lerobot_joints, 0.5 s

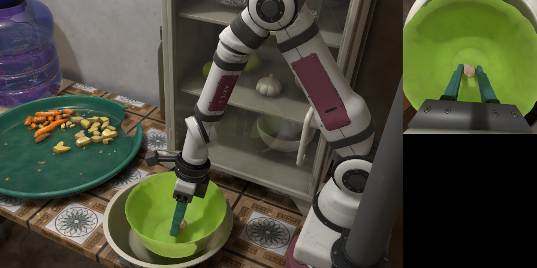R joints -4 29 133 44 14 119, 319 60 42, 14 17 -98, 27 -96 -13, 33. Camera -2 595 733, 36 -73 -59, -89 -46 2
{"j1.pos": -3.8, "j2.pos": 29.2, "j3.pos": 133.4, "j4.pos": 43.7, "j5.pos": 14.5, "j6.pos": 119.3, "grip.pos": 41}

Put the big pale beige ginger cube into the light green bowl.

{"j1.pos": -4.1, "j2.pos": 31.2, "j3.pos": 133.2, "j4.pos": 51.4, "j5.pos": 13.0, "j6.pos": 112.5, "grip.pos": 35}
